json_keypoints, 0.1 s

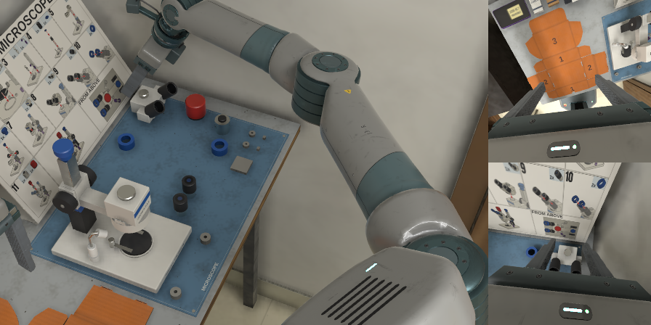R 844 -572 889, 49 9 -87, 19 -98 0, 72. L 589 32 1092, 0 0 -100, 0 -100 0, 128. Base. Camera 31 258 1969, 35 -54 -77, -84 -55 0
{"right": {"points": [785.4, -583.3, 992.8, 835.4, -527.5, 888.5, 852.7, -617.4, 888.9]}, "left": {"points": [588.9, 31.5, 1212.0, 588.6, -42.2, 1091.8, 588.6, 105.8, 1092.2]}, "base": [0.0, 0.0, 0.000]}

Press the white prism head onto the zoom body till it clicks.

{"right": {"points": [784.6, -582.2, 979.9, 835.0, -526.7, 875.6, 851.6, -616.8, 875.9]}, "left": {"points": [589.0, 31.6, 1212.0, 588.6, -42.1, 1091.9, 588.6, 105.9, 1092.2]}}
